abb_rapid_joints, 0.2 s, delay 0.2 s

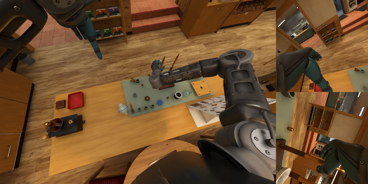R joints 78 59 -116 111 -1 -93 46, 525 -436 208, 12 -93 -35, 99 13 0, 30, tips 15 24 125, 24 69 126, 6 70 125, -10 40 66. L joints 110 14 -77 89 73 -98 72, 531 -39 564, 0 0 -100, -100 0 0, 96, tips 15 12 123, 21 -106 124, 4 -106 125, -13 -107 122. Torso joints 497. Head -31 67. Camera 210 -30 797, 33 -20 -92, -52 -86 0
T_ROB_R: MoveAbsJ [78.4,59.4,-116.3,111.4,-0.7,-92.6,45.9], vmax, fine, tool0;
T_ROB_R: g_MoveTo 30.2;
T_ROB_R: Set_thumb [15.2,24.2,124.5];
T_ROB_R: Set_index [23.8,69.3,125.6];
T_ROB_R: Set_middle [5.8,69.6,125.4];
T_ROB_R: Set_ring [-10.0,40.3,66.1];
T_ROB_L: MoveAbsJ [109.5,14.2,-77.0,89.1,72.8,-98.0,71.8], vmax, fine, tool0;
T_ROB_L: g_MoveTo 96.0;
T_ROB_L: Set_thumb [15.1,12.0,123.1];
T_ROB_L: Set_index [21.1,-105.7,124.2];
T_ROB_L: Set_middle [4.0,-106.2,125.3];
T_ROB_L: Set_ring [-12.5,-106.9,121.6];
Set_torso [497.2];
Set_head [-31.0,67.1];

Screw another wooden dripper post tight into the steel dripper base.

T_ROB_R: MoveAbsJ [69.7,52.5,-122.9,100.2,-14.0,-90.0,52.7], vmax, fine, tool0;
T_ROB_R: g_MoveTo 30.1;
T_ROB_R: Set_thumb [15.2,24.4,124.5];
T_ROB_R: Set_middle [5.8,69.4,125.3];
T_ROB_R: Set_ring [-10.0,40.3,66.2];
T_ROB_L: MoveAbsJ [109.4,14.3,-77.1,89.3,72.7,-97.9,71.9], vmax, fine, tool0;
Set_torso [498.8];
